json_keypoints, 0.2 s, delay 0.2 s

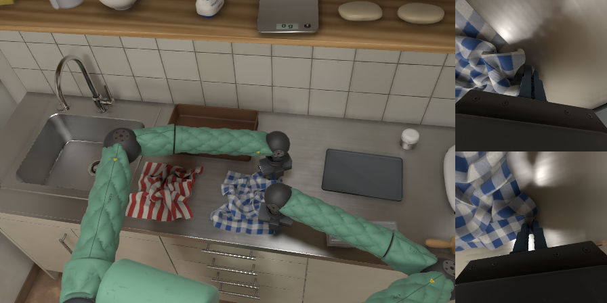R 567 -153 13, 0 7 -100, -5 -100 -7, 11. L 764 -125 13, -3 5 -100, 49 -87 -6, 3. Base. Camera -120 -258 1351, 58 19 -79, 20 -98 -10
{"right": {"points": [567.1, -161.2, 132.8, 568.1, -137.6, 14.1, 566.5, -168.8, 12.0]}, "left": {"points": [767.7, -131.0, 132.9, 769.8, -134.6, 12.4, 758.6, -114.6, 13.8]}, "base": [0.0, 0.0, 0.000]}

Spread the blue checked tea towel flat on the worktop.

{"right": {"points": [567.3, -161.0, 129.3, 568.2, -140.7, 10.4, 566.8, -166.4, 8.8]}, "left": {"points": [768.3, -130.5, 128.4, 770.6, -135.3, 7.8, 758.2, -113.2, 9.4]}, "base": [0.1, 0.0, 0.000]}
